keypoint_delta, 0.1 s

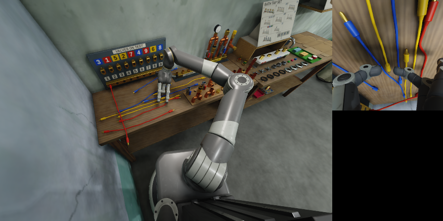R -48 655 626, -28 95 -11, 18 -6 -98, 27, tips 0 -26 158, 30 125 157, 0 24 160, -30 124 157. Base. Camera 692, 0 83 56, 100 0 0

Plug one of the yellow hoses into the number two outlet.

R510518505501500496499500505t500500500i500500500m500500500r500500500 B500500500
